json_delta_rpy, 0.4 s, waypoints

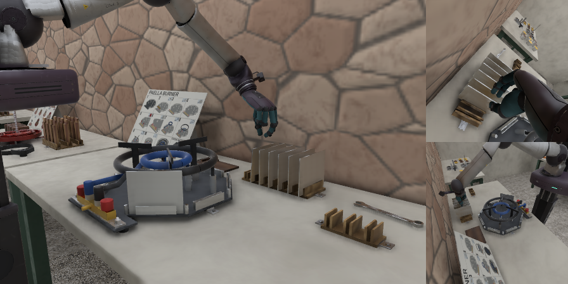R 581 -403 979, -1 0 -100, -31 -95 0, 16, tips 15 31 125, 24 62 125, 6 62 125, -10 40 66, -22 39 59. Base. Camera -434 -773 1189, 86 47 -22, 48 -88 -2

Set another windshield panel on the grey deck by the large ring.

{"arm": {"position": {"x": -2.2, "y": -7.0, "z": -46.7}, "rotation": {"roll": -0.1, "pitch": -0.2, "yaw": -0.4}, "grip": 0.17, "thumb": {"thumb_x": 0.1, "thumb_y": -0.3, "thumb_z": 0.1}, "index": {"index_x": 0.0, "index_y": -0.1, "index_z": 0.0}, "middle": {"middle_x": 0.0, "middle_y": -0.1, "middle_z": 0.0}, "ring": {"ring_x": 0.0, "ring_y": -0.1, "ring_z": 0.0}, "little": {"little_x": 0.2, "little_y": 0.0, "little_z": 0.0}}, "base": {"forward": -0.3, "left": -0.1, "turn_left": 0.0}}
